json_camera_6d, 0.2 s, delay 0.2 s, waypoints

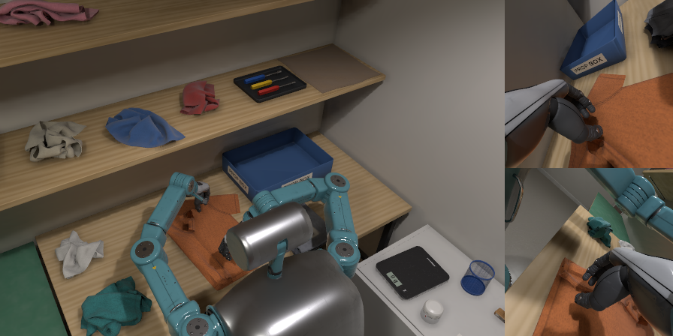R -58 293 1539, -4 76 65, -94 19 -28, 27, tips 15 26 125, 21 68 125, 4 68 125. L -191 141 1713, -4 76 65, -35 60 -72, 27, tips 15 -26 124, 21 -68 125, 4 -68 125. Base. Camera 1311, 4 -76 -65
{"right": {"position": [-0.058, 0.293, 1.539], "rotation": [0.339, 0.624, -0.704, -0.940, 0.194, -0.281], "gripper": 0.027, "thumb": [0.015, 0.026, 0.125], "index": [0.021, 0.068, 0.125], "middle": [0.004, 0.068, 0.125]}, "left": {"position": [-0.191, 0.141, 1.713], "rotation": [0.934, 0.260, -0.245, -0.355, 0.598, -0.719], "gripper": 0.027, "thumb": [0.015, -0.026, 0.124], "index": [0.021, -0.068, 0.125], "middle": [0.004, -0.068, 0.125]}, "base": [0.000, 0.000, 0.000]}

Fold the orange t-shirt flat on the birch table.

{"right": {"position": [-0.026, 0.245, 1.551], "rotation": [0.133, 0.650, -0.748, -0.990, 0.056, -0.127], "gripper": 0.027, "thumb": [0.015, 0.026, 0.125], "index": [0.021, 0.068, 0.126], "middle": [0.004, 0.068, 0.125]}, "left": {"position": [-0.170, 0.146, 1.678], "rotation": [0.940, 0.249, -0.233, -0.339, 0.598, -0.727], "gripper": 0.027, "thumb": [0.014, -0.026, 0.124], "index": [0.021, -0.067, 0.125], "middle": [0.004, -0.068, 0.125]}, "base": [0.000, 0.000, -0.001]}
